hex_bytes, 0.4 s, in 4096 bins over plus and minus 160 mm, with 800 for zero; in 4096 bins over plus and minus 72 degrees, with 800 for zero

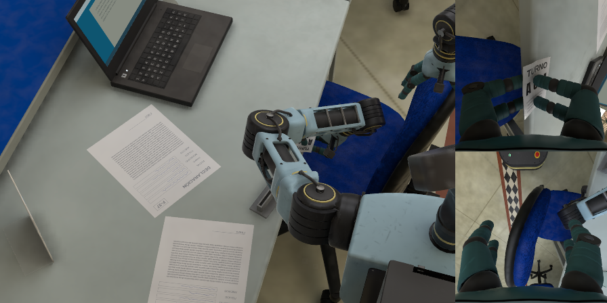R 408 1297 1042, 0 100 0, -95 0 30, 112, tips 19 -66 131, 19 66 131, -19 66 131, -19 -66 131. L 147 1600 1140, -64 74 20, -71 -67 21, 5, tips 19 10 109, 19 -11 109, -19 -11 109, -19 11 109. Camera 1592, -3 82 57, 100 3 0

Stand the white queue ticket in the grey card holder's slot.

8008008008008008000008008008008008008008008008008008008008B695C6F48637E2823FFF8007D88008008368018008368008007CA800
